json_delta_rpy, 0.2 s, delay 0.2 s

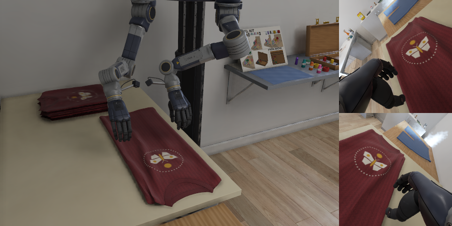R 628 -110 886, 0 0 -100, 77 64 -1, 55, tips 15 12 124, 21 82 125, 4 81 125, -13 81 122, -28 84 109. L 483 66 885, 0 0 -100, -76 -65 0, 54, tips 15 -12 124, 21 -81 125, 4 -82 125, -13 -82 122, -28 -84 109. Base. Camera 1591 337 1505, -86 -23 -45, -26 96 0

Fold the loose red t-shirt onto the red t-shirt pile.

{"right": {"position": {"x": 0.0, "y": -0.2, "z": -14.3}}, "left": {"position": {"x": 0.0, "y": 0.5, "z": -14.8}}}
